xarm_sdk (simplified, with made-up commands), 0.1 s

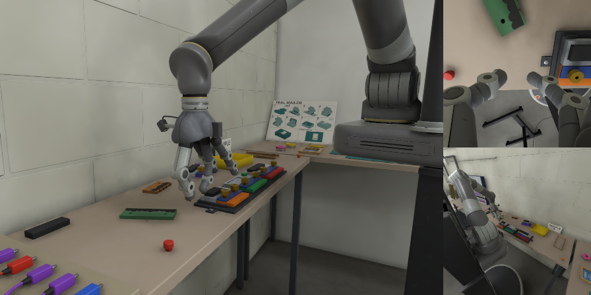R 338 497 881, 0 -3 -100, 17 -99 3, 29, tips 0 -27 176, 30 123 159, 0 25 178, -30 124 157. Base. Camera -129 963 1085, 64 -75 -17, -76 -65 1
arm.set_servo_cartesian([337.7, 497.3, 881.5, 178.3, 0.2, 9.5])
arm.set_gripper_position(161)
arm.move_thumb(0.0, -27.2, 175.9)
arm.move_index(30.3, 123.0, 158.5)
arm.move_middle(0.0, 25.0, 178.0)
arm.move_ring(-30.3, 124.4, 156.8)
base.move(0.0, 0.0, 0.0)

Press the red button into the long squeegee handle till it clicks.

arm.set_servo_cartesian([314.0, 551.3, 880.2, 178.3, 0.2, 8.5])
arm.set_gripper_position(166)
arm.move_thumb(0.0, -27.6, 176.2)
arm.move_index(30.3, 124.8, 157.4)
arm.move_middle(0.0, 25.8, 178.1)
arm.move_ring(-30.3, 124.5, 156.7)
base.move(0.1, 0.0, 0.0)
